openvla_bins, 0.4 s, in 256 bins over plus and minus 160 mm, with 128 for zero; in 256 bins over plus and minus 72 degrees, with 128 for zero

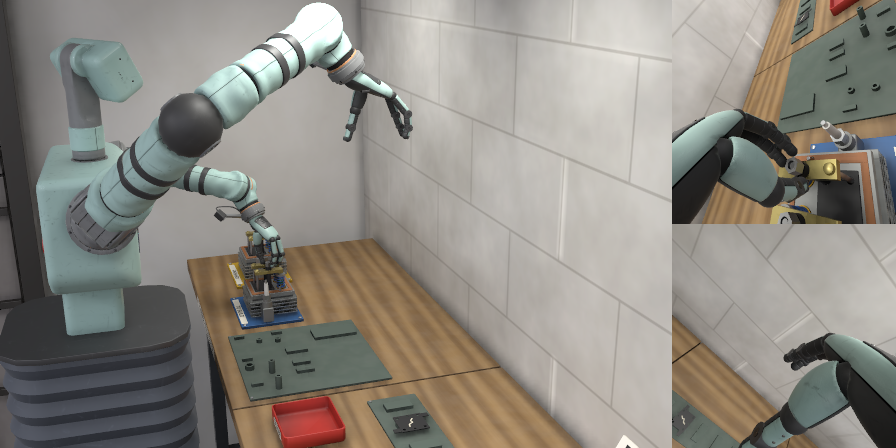R 68 -154 1434, 3 95 30, 97 -10 22, 81, tips 13 -10 103, 18 89 104, 3 90 105. L -172 95 2128, 2 95 31, -82 -16 54, 22, tips 13 -22 104, 21 -57 105, 5 -56 105. Base. Camera 1756, -3 -95 -30

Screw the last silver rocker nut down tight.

128 128 128 128 128 128 255 128 128 128 128 128 128 128 128 128 128 129 127 126 49 103 67 128 128 128 127 128 128 128 128 128 128 128 128
